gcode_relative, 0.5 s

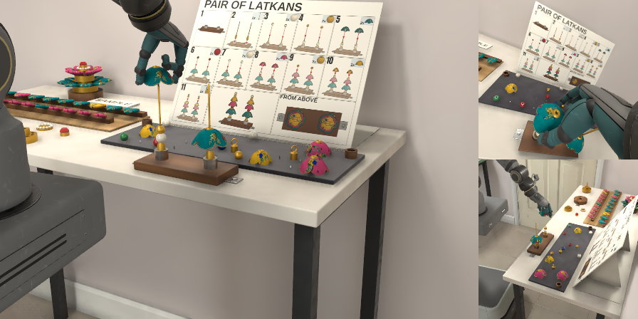R 469 -22 158, 8 31 -95, 87 -48 -9, 39, tips 13 1 104, 13 69 106, 5 36 60. Camera -422 -512 344, 88 35 -31, 36 -93 0

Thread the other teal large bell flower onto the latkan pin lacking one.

G91 G1 X1.3 Y-1.8 Z-8.6 A0.0 B0.0 C0.0 S36.5
